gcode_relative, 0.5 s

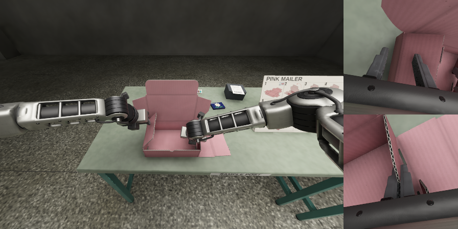R 491 -106 23, 49 -11 -87, -22 -98 0, 2. L 497 135 121, 50 -14 -85, 1 -99 17, 44. Base. Head 0 43. Camera 121 1 527, 73 0 -68, 0 -100 0

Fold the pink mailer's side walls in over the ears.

T1 G91 G1 X0.1 Y0.6 Z-0.3 A-0.2 B-0.2 C-0.1 S0.4
T2 G91 G1 X0.1 Y-14.0 Z-31.8 A1.6 B-0.1 C-0.3 S78.1
